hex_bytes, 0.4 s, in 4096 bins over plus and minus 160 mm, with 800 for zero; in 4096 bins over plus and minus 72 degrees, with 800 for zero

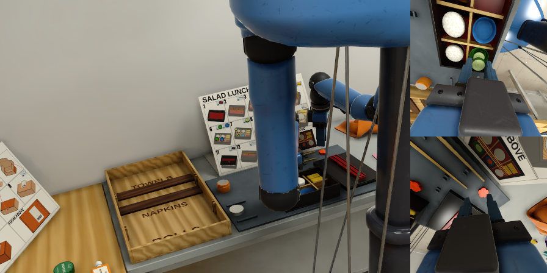R 324 841 1625, 0 100 -1, 31 1 95, 37. L 162 832 1325, 0 100 0, 32 0 -95, 30. Base. Camera 1762, -5 43 90, 99 12 0

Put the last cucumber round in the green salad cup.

7D98967FF8007FC7769AE800800800800800800B00800800800
